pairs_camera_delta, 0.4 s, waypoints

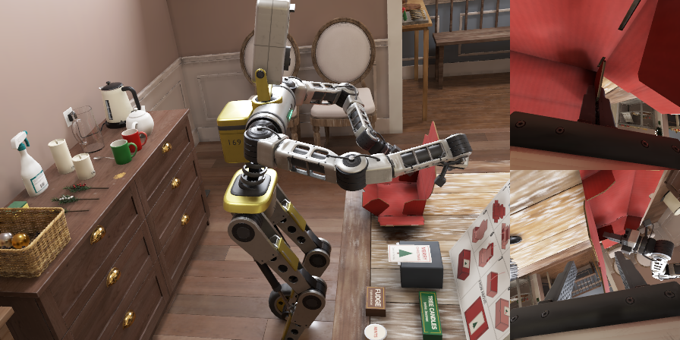R 568 -15 1516, 12 22 97, -98 -15 15, 60. L 570 6 1810, 81 55 22, 11 -50 86, 2. Base. Camera 996, -15 -87 -47

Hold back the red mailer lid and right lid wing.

R: position x=+6 y=+14 z=+59 rotation rx=-0.1 ry=+0.3 rz=-0.6 | L: position x=+0 y=+0 z=+0 rotation rx=-0.1 ry=+0.1 rz=-0.2 grip=-2 | base forward=+0 left=+0 turn_left=+0.0
